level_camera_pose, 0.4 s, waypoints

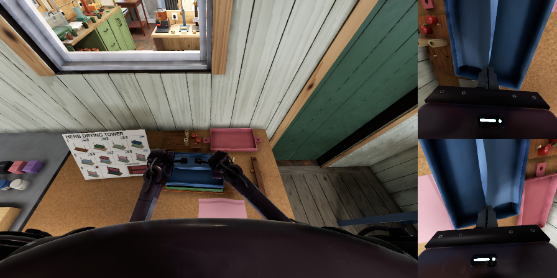R 42 693 298, 1 97 26, 5 -26 97, 2. L -190 693 310, 1 97 26, -5 26 -96, 2. Base. Head 0 54. Camera 843, 0 81 58, 100 0 0
R511673325501597526505474597002 L452673327501597526495526404002 B500500500 E500500

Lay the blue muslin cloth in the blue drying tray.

R510677320501597526505474597004 L452677323501597526495526404005
